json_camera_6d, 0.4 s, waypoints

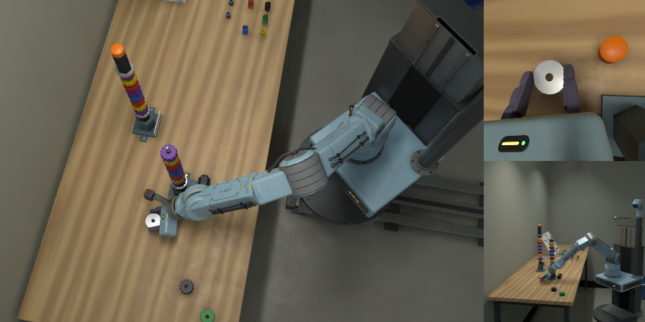R -262 156 1511, -75 22 62, 2 -94 35, 43. Base. Camera 2211, 1 -34 -94
{"arm": {"position": [-0.262, 0.156, 1.511], "rotation": [-0.658, -0.282, -0.698, 0.025, -0.935, 0.354], "gripper": 0.043}, "base": [0.000, 0.000, 0.000]}

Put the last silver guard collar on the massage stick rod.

{"arm": {"position": [-0.173, 0.121, 1.382], "rotation": [-0.655, -0.221, -0.722, -0.077, -0.932, 0.355], "gripper": 0.034}, "base": [0.000, 0.000, 0.000]}
